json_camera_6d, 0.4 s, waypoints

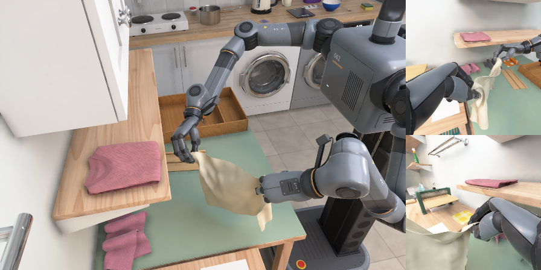R -31 73 893, 29 96 -2, -78 22 -59, 0, tips 16 47 120, 24 55 124, 6 54 123, -13 51 121. L 167 130 737, -6 24 97, 98 -16 10, 0, tips 16 -42 124, 24 -53 126, 6 -47 124, -14 -43 56. Base. Camera 1699, -5 -77 -64
{"right": {"position": [-0.031, 0.073, 0.893], "rotation": [0.557, -0.188, -0.809, -0.779, 0.221, -0.587], "gripper": 0.000, "thumb": [0.016, 0.047, 0.120], "index": [0.024, 0.055, 0.124], "middle": [0.006, 0.054, 0.123], "ring": [-0.013, 0.051, 0.121]}, "left": {"position": [0.167, 0.130, 0.737], "rotation": [-0.176, -0.958, 0.226, 0.982, -0.156, 0.101], "gripper": 0.000, "thumb": [0.016, -0.042, 0.124], "index": [0.024, -0.053, 0.126], "middle": [0.006, -0.047, 0.124], "ring": [-0.014, -0.043, 0.056]}, "base": [0.000, 0.000, 0.000]}

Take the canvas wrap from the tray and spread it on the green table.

{"right": {"position": [-0.038, 0.059, 0.876], "rotation": [0.679, -0.131, -0.722, -0.675, 0.274, -0.685], "gripper": 0.000, "thumb": [0.019, 0.055, 0.117], "index": [0.023, 0.046, 0.120], "middle": [0.006, 0.051, 0.122], "ring": [-0.013, 0.052, 0.121]}, "left": {"position": [0.180, 0.152, 0.731], "rotation": [-0.126, -0.969, 0.213, 0.991, -0.116, 0.061], "gripper": 0.000, "thumb": [0.019, -0.064, 0.114], "index": [0.023, -0.037, 0.119], "middle": [0.006, -0.039, 0.119], "ring": [-0.013, -0.042, 0.057]}, "base": [0.000, 0.000, 0.000]}
